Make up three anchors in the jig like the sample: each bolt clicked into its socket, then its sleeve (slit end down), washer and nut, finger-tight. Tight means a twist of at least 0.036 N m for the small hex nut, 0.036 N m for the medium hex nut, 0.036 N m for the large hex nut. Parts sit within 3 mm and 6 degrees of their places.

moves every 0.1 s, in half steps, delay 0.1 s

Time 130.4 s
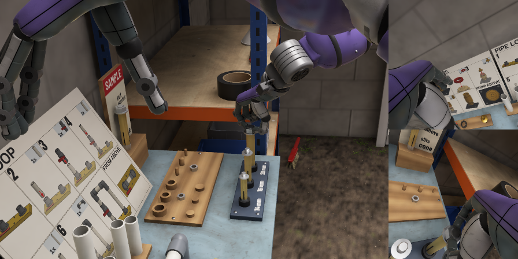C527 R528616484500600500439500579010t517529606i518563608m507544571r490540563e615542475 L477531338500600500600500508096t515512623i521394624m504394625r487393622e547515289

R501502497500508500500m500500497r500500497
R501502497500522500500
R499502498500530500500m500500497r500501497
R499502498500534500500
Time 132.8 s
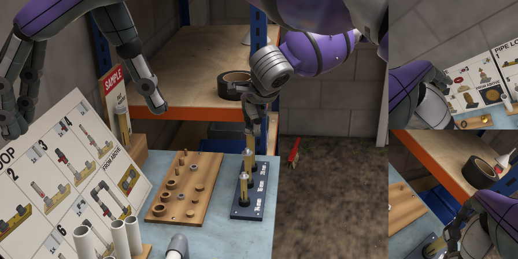C527 R528615484499600500488500599013t516527607i518566609m507545564r490542557e603548476 L477531338500600500600500508096t515512623i521394624m504394625r487393622e547515289

Rt500495500m500500506r500499505
Rt500498499m500500506r500498506
R500498500t500502499i499499499m500500507r500499506
R497486499t501504499i500495499m500499504
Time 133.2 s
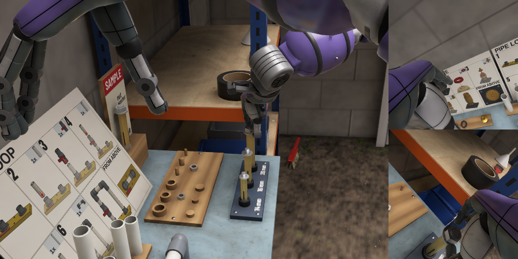C527 R528615484499600500488500599022t516521607i517573608m507544569r490541562e603548476 L477531338500600500600500508096t515512623i521394624m504394625r487393622e547515289

R491476500t501502500i500498500m500500503
R472486504t500503499i500498499
R451508506500502500500t501507498i501495498m500500498r500501498
R430528506502504499500t500499500i500499500m500500501r500500501
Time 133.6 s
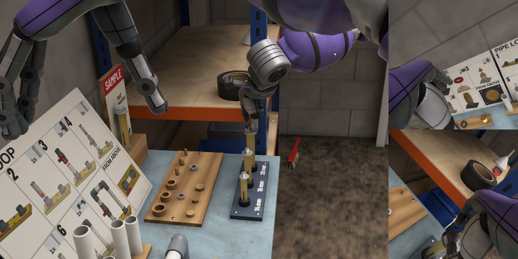C527 R526612484499600500488500599017t517524606i517569607m507544574r490540566e602548476 L478531338500600500600500508096t515512623i521394624m504394625r487393622e547515289

R420542507t500498501i500502501r500500501
R414550509502502499500
R416554509503502501500
R418556508503504501500
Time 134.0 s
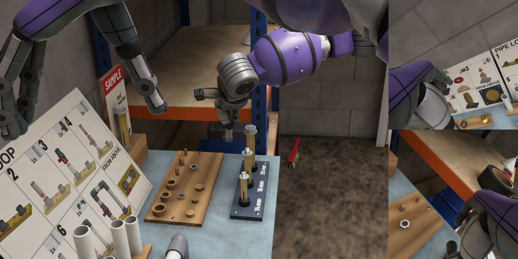C527 R510620486500600500490500600017t517525606i517569607m507544575r490540566e587557473 L477531338500600500600500508096t515512623i521394624m504394625r487393622e547515289

R424552507
R438542507503502501500
R457530505
R477516504
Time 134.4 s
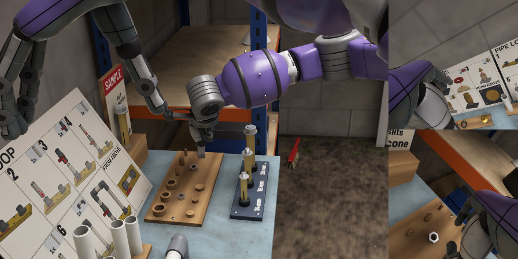C527 R495630487501600501492499600017t517524606i517570607m507544575r490540566e571566465 L477531338500600500600500508096t515512623i521394624m504394625r487393622e547515289

hold
hold
hold
hold
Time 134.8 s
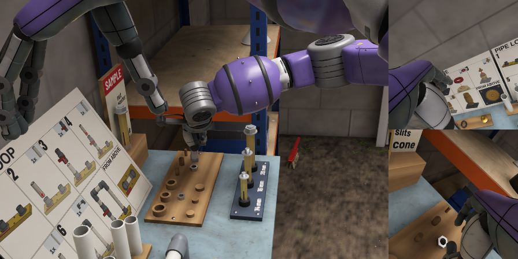C527 R492632488500600502493498600017t517524606i517570607m507544575r490540566e568568463 L477531338500600500600500508096t515512623i521394624m504394625r487393622e547515289

R500516500
R500530500
R500540500
R500540500t501503500i500498500
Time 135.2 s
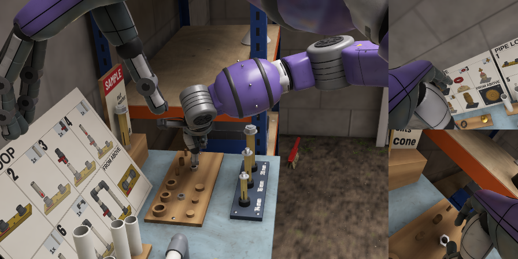C527 R492635488500600502493498600017t517524606i517570607m507544575r490540566e568569463 L478531338500600500600500508096t515512623i521394624m504394625r487393622e547515289

R500538500t501505500i500496500e491508491
R500530500i500496501
R500516500t500503500i500496501
Ri501495500
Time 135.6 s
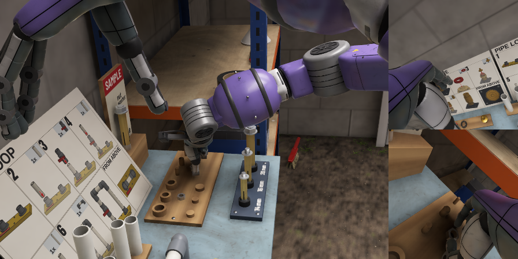C527 R492643488500600502493498600012t518528607i517567608m507544575r490540566e566571461 L477531338500600500600500508096t515512623i521394624m504394625r487393622e547515289

R500500500t500501500i501495500
Rt500502500i501495500
Ri500499500
Rt500501499i500498499m500500499r500500499
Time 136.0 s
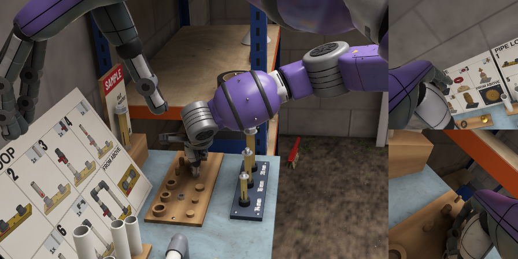C527 R492643488500600502493498600008t518530607i518562608m507544575r490540566e566571461 L477531338500600500600500508096t515512623i521394624m504394625r487393622e547515289

Rt500503498i500496497m500500497r500500497
hold
Rt500505498i501494498m500500497r500500497
Rm500500497r500500497
Rm500500497
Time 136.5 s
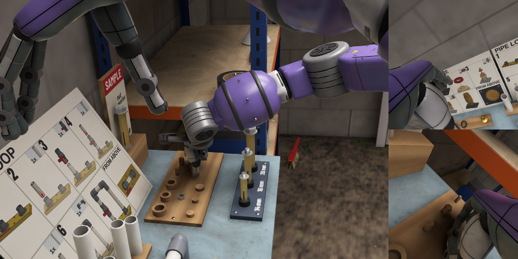C527 R492644488500600502493498600006t518531606i518561608m507544572r490540563e566571461 L477531338500600500600500508096t515512623i521394624m504394625r487393622e547515289

Rm500500497r500500497
R500498500m500500497
R502486499500496500500m500500497r500501497
R504470498500490500500
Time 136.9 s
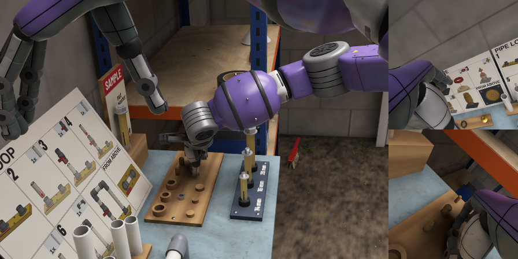C527 R492643488500600502493498600006t518531606i518561608m507544568r490540560e566571461 L477531338500600500600500508096t515512623i521394624m504394625r487393622e547515289

R513454491500480500500i501494497m500500497r500501498
R524448485500470500500
R536448478500462500500m500501498r500501498
R542454472500462500500
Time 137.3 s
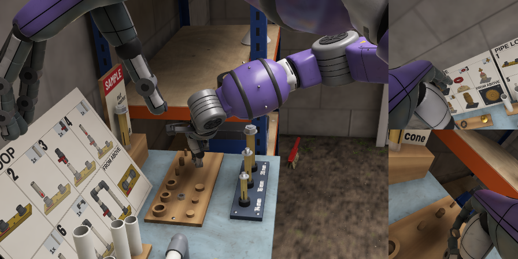C527 R495635486499600503479497598006t518531606i518561608m507544564r490542557e573566466 L477531338500600500600500508096t515512623i521394624m504394625r487393622e547515289

R547456470500460500500
R549460469499460498500
R551462468497460499500
R551466465497460499500
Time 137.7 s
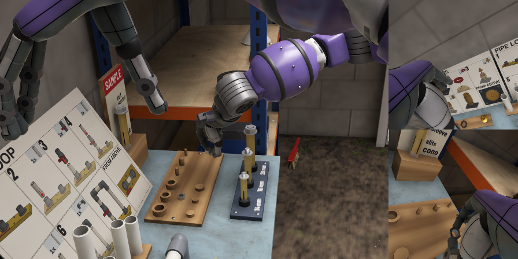C527 R504626480498600503453496588007t518531606i518561608m507545563r490542556e587557473 L477531338500600500600500508096t515512623i521394624m504394625r487393622e547515289

R551468465499460498500
R551470465499460498500
R551474465497462499500
R552478467497464499500
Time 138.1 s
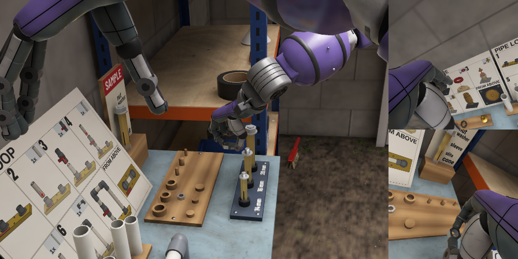C527 R514619473498600502430497571007t518531606i518561608m507545563r490542556e602548476 L477531338500600500600500508096t515512623i521394624m504394625r487393622e547515289

R544488472500468500500
R532496480500476500500
R517502489497488499500e520494498
R505502497497496499500
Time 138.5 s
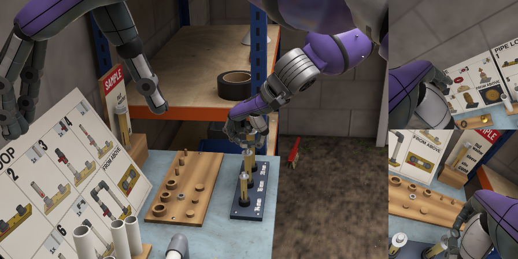C527 R523616467498600502416497554007t518531606i518561608m507545563r490542556e612541475 L478531338500600500600500508096t515512623i521394624m504394625r487393622e547515289

hold
hold
R498502501
R498504501
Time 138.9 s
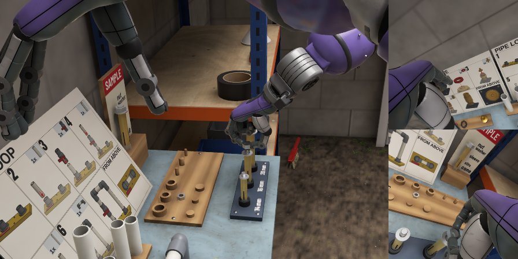C527 R524617466498600501415498552007t518531606i518561608m507545563r490542556e613541475 L477531338500600500600500508096t515512623i521394624m504394625r487393622e547515289

R498506501
R500506500
R500504500
R500504500500502500500
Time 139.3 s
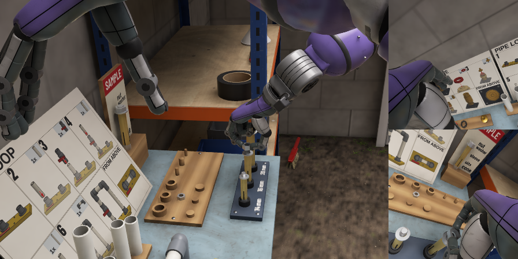C527 R524618466498600501415498552007t517531607i518561608m507545563r490542556e613542475 L478531338500600500600500508096t515512623i521394624m504394625r487393622e547515289

R500502500500516500500
R500502500500530500500
R500502500500538500500
R500502500500540500500
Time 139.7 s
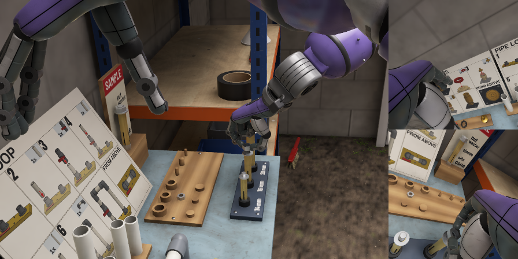C527 R524618466498600501423498564007t517531606i518561608m507545563r490542556e611543475 L478531338500600500600500508096t515512623i521394624m504394625r487393622e547515289

R500502500500538500500
R500502500502538499500
R500502500502540499500
R500502500499540498500
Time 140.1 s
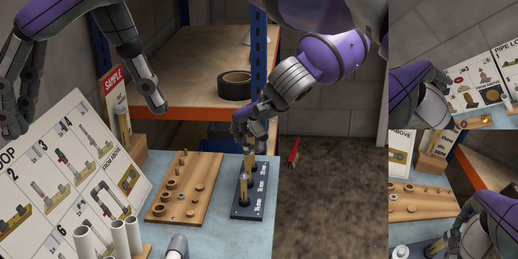C527 R524618466498600502443497582007t517531606i518561608m507545563r490542556e605546476 L478531338500600500600500508096t515512623i521394624m504394625r487393622e547515289

R500502500499538498500
R500502500500536500500t500502499i501495498r500501500
R500500500502524499500t500501499i500498499r500501500
R500498500t500499500i500501500r500499500
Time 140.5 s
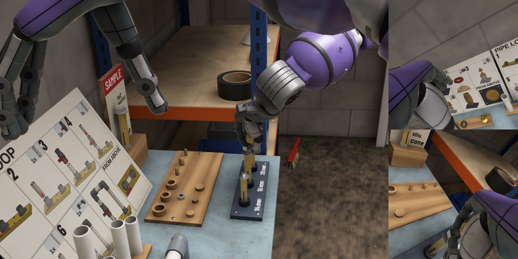C527 R524618466499600502467498594007t517531607i518561608m507545563r490543556e599550475 L477531338500600500600500508096t515512623i521394624m504394625r487393622e547515289

Rt500498500r500499500
R500496500500496500500t500497500i500502500
R500494500497484499500t500497500i500503499
R499490498495470498500t499495500i499507500m500500502r500500502
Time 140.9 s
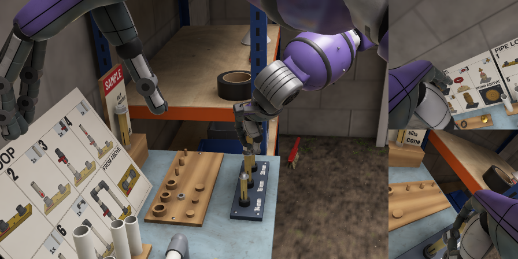C527 R524617466499600502467498594010t517529607i518563608m507545563r490542556e598551475 L477531338500600500600500508096t515512623i521394624m504394625r487393622e547515289

R503488494496462497500t499490500i499511499m500499505r500499505
R507488487497460499500t498489502i498514501m500500506r500498507
R512490484500460500500t497485510i498516509m500500506r500498506e538482499
R515490482500460500500t499485515i499517517m499500505r500499505e543482499
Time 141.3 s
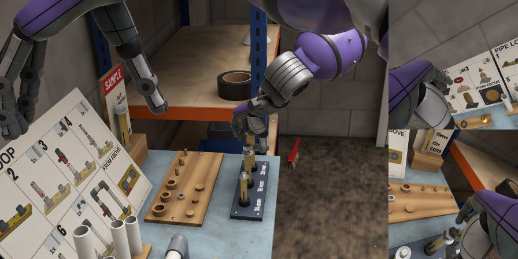C527 R525615464500600500443500582028t516518608i516577609m507544569r490540561e604546476 L477531338500600500600500508096t515512623i521394624m504394625r487393622e547515289

R516494487498462501500t502486514m499499504
R512496493498464501500t503492508m500499503r500500502
R508502498500478500500t501497503i500501502
R504500500500492500500t499500501
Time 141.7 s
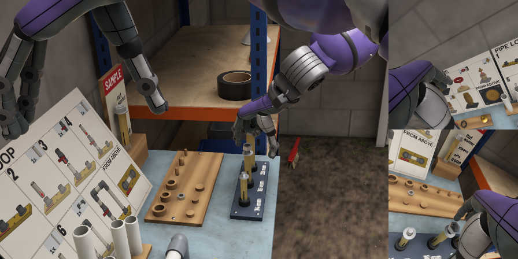C527 R528614462500600500424500565050t517502624i515591625m506543574r490540565e612542475 L478531338500600500600500508096t515512623i521394624m504394625r487393622e547515289

Rt498500500
hold
R503500501
R515502503
R531502503
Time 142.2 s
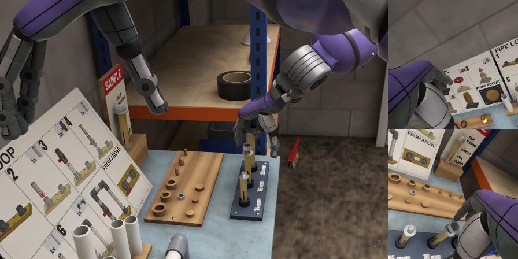C527 R528614462500600500423500564051t515502624i515592626m506543574r490540566e614542475 L477531338500600500600500508096t515512623i521394624m504394625r487393622e547515289

R537502496
R531500485
R519502476i500498500
R509502470
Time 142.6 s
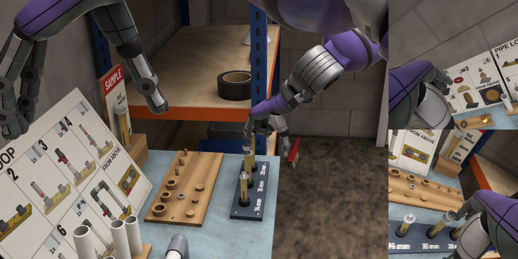C527 R535614461500600500423500564051t515502624i514594625m506543574r490540566e619538474 L478531338500600500600500508096t515512623i521394624m504394625r487393622e547515289

R494502469i501497500
R481500474i502499500
R471500484
R470500498i501503500
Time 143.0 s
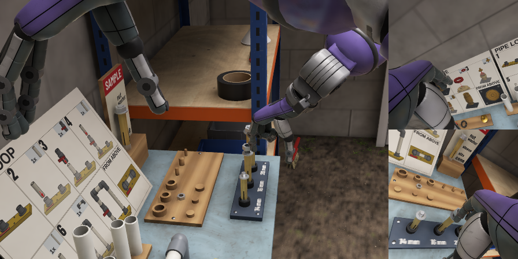C527 R535614456500600500423500564049t515502624i515589625m506543574r490540566e616540475 L478531338500600500600500508096t515512623i521394624m504394625r487393622e547515289

R473502513i501504500
R480502522i500505500
R493500529
R505500529
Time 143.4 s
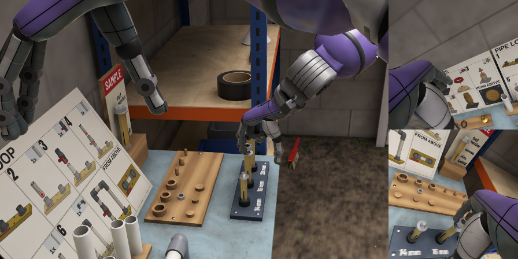C527 R529615457500600500423500564050t515502624i516591626m506543574r490540566e612542475 L477531338500600500600500508096t515512623i521394624m504394625r487393622e547515289

R520500523i499501499e528492496
R527500515
R530500500i499499500
R527500487i499498500
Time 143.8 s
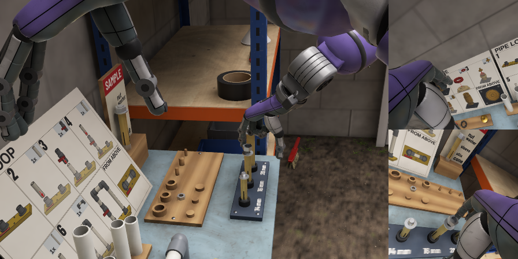C527 R532615462500600500423500564052t515502624i516595625m506543574r490540566e617540475 L477531338500600500600500508096t515512623i521394624m504394625r487393622e547516289

R517502477i499497501
R507502471i500495501
R493500470i501496501
R479500475
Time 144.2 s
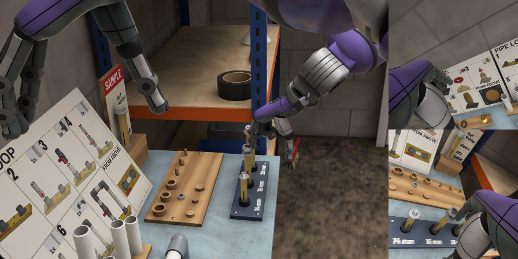C527 R536615459500600500423500564051t515502624i513592625m506543574r490540566e619539474 L478531338500600500600500508096t515512623i521394624m504394625r487393622e547516289

R470500487i502501500
R470502498i502502500
R474500514i501504500
R481500524i500504499
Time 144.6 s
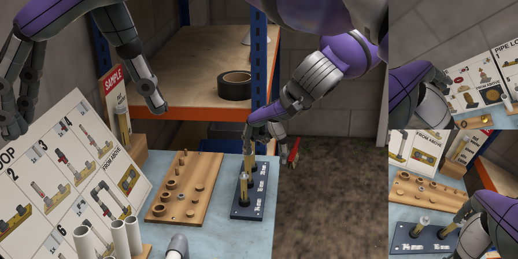C527 R531615455500600500423500564048t515502624i516588626m506543574r490540566e613542475 L477531338500600500600500508096t515512623i521394624m504394625r487393622e547516289

R496500530i500503499
R506500528i499503499
R520500523
R527502512i498500500
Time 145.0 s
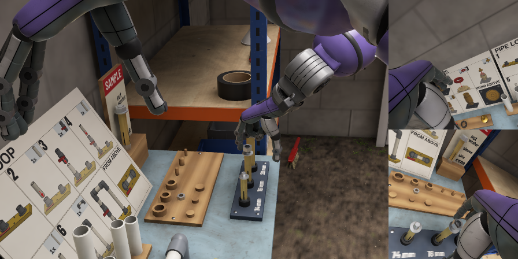C527 R530615461500600500423500564051t515502624i516593625m506543574r490540566e614541475 L477531338500600500600500508096t515512623i521394624m504394625r487393622e547516289

R531502499i499498500
R526500486
R516500475i500497501
R506500469i500497501
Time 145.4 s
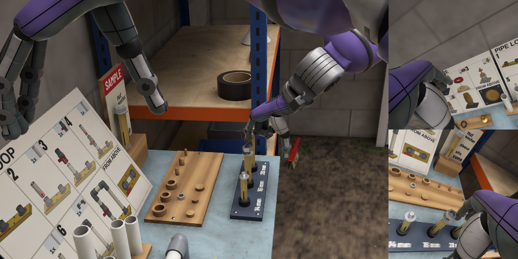C527 R535615461500600500423500564051t515502624i514594625m506543574r490540566e618538474 L478531338500600500600500508096t515512623i521394624m504394625r487393622e547516289

R490500469
R478500476i502499501
R468502488i502501500
R470502503i501502500
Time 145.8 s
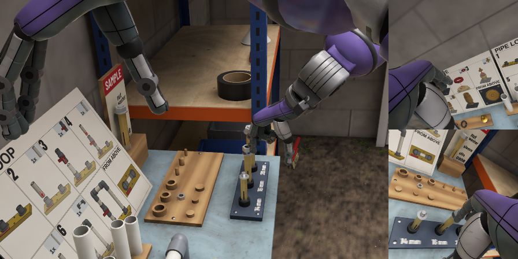C527 R534615455500600500423500564049t515502624i514589626m506543574r490540566e615540475 L478531338500600500600500508096t515512623i521394624m504394625r487393622e547516289

R475500516i501504499
R484500525i500505499e501508502
R496500530
R509500529i499503500
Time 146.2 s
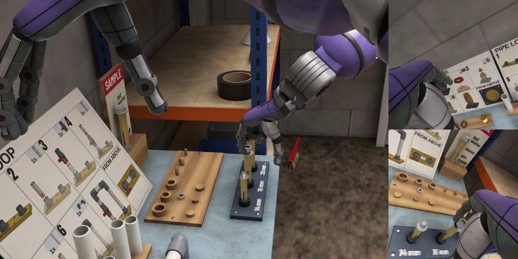C527 R529615458500600500423500564050t515502624i517591626m506543574r490540566e612542475 L477531338500600500600500508096t515512623i521394624m504394625r487393622e547515289

R521502522500500500500i499501500
R528502510
R529500495i499498500
R525500484i499497500
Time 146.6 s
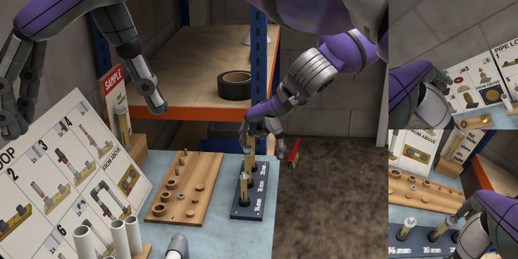C527 R532616462500600500423500564052t515502624i515595625m506543574r490540566e617540475 L477531338500600500600500508096t515512623i521394624m504394625r487393622e547515289

R513500474
R503500469i500496501
R488500470i501497501
R476502477i502499500
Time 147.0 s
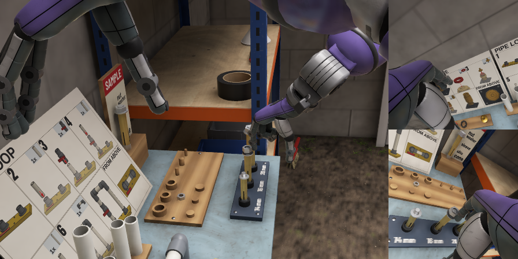C527 R536616458500600500423500564050t515502624i513591625m506543574r490540566e618539474 L478531338500600500600500508096t515512623i521394624m504394625r487393622e547515289

R470502491i502501500
R471500505i502503500
R476500518
R484500525i500504499
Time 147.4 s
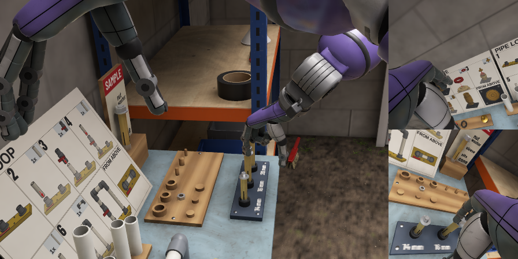C527 R531616455500600500423500564049t515502624i516588626m506543574r490540566e613542475 L477531338500600500600500508096t515512623i521394624m504394625r487393622e547515289

R497500529i499504499
R511500528
R522502520
R530502509i499499500
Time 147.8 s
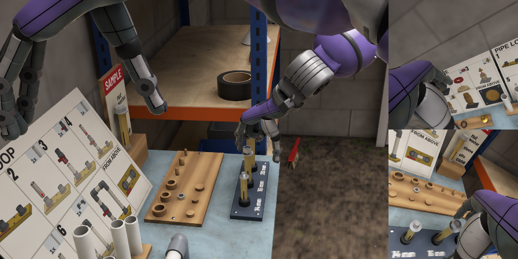C527 R530616461500600500423500564052t515502624i516594625m506543574r490540566e614541475 L477531338500600500600500508096t515512623i521394624m504394625r487393622e547515289

R529500495
R524500482i499497501e517498498
R512500473
R502500470i500496501
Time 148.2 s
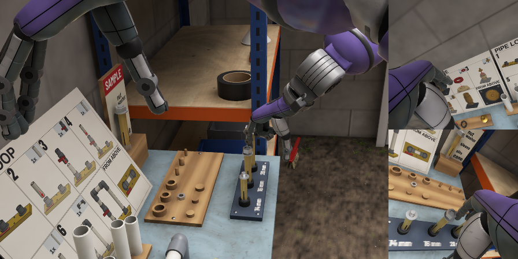C527 R535616461500600500423500564052t515502624i514595625m506543574r490540566e618539474 L478531338500600500600500508096t515512623i521394624m504394625r487393622e547515289

R486500471i502497500
R474500478
R468500492i502502500
R470500507
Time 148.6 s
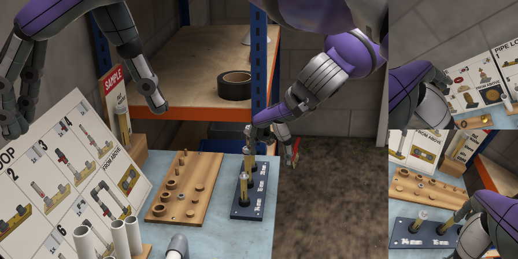C527 R534616455500600500423500564049t515502624i515588626m506543574r490540566e615541475 L478531338500600500600500508096t515512623i521394624m504394625r487393622e547515289

R478500519i500504500
R488500527i500503500
R500500530i499503499
R513500527i499502499
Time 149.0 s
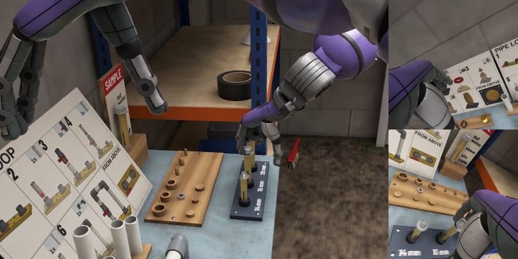C527 R529616458500600500423500564050t515502624i516591626m506543574r490540566e612543475 L477531338500600500600500508096t515512623i521394624m504394625r487393622e547515289

R524500519
R529500507i499499500
R528500494
R523500480i499497501
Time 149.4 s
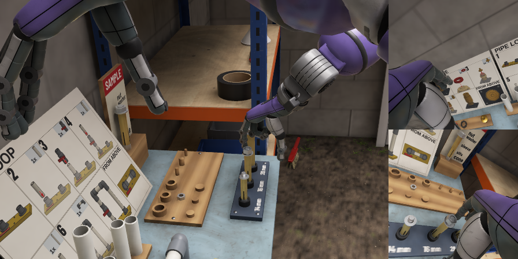C527 R533616462500600500423500564052t515502624i515595625m506543574r490540566e617540475 L477531338500600500600500508096t515512623i521394624m504394625r487393622e547515289

R511500471
R502500470i501496501
R496500480
R495500491i502500500
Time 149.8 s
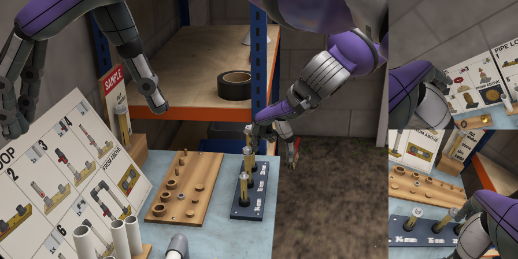C527 R536616458500600500423500564050t515502624i513590626m506543574r490540566e618539474 L478531338500600500600500508096t515512623i521394624m504394625r487393622e547515289

Ri502501500
Ri501502500
hold
R495500498i500503499
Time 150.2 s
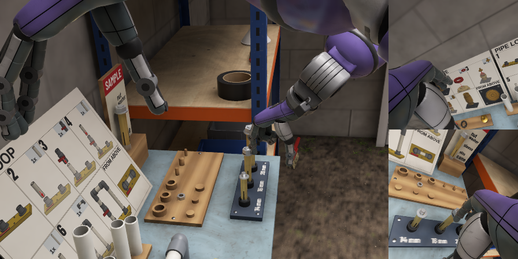C527 R536616456500600500423500564049t515502624i516590626m506543574r490540566e617539475 L478531338500600500600500508096t515512623i521394624m504394625r487393622e547515289

R490500494
R489500492i500504499
R488500495
R487500498i500504500
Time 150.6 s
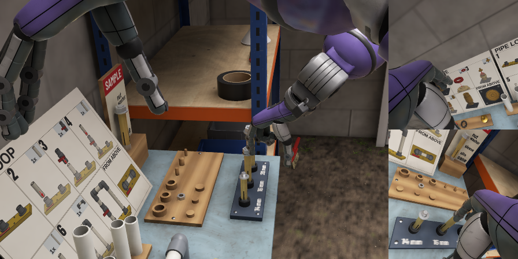C527 R534616455500600500423500564049t515502624i515590625m506543574r490540566e615540475 L477531338500600500600500508096t515512623i521394624m504394625r487393622e547515289

R487500501i500505500
R488500502
R489500504i499504499
R489500506
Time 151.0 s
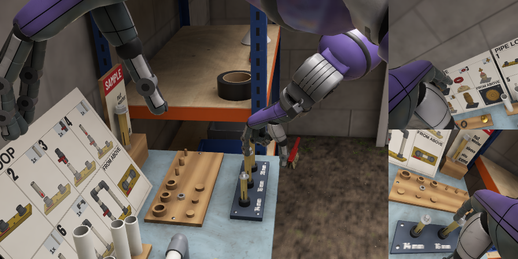C527 R532616455500600500423500564051t515502624i516592626m506543574r490540566e613542475 L477531338500600500600500508096t515512623i521394624m504394625r487393622e547515289

R490500508i498502499
R491500509
R494500510
R495500512i499500500
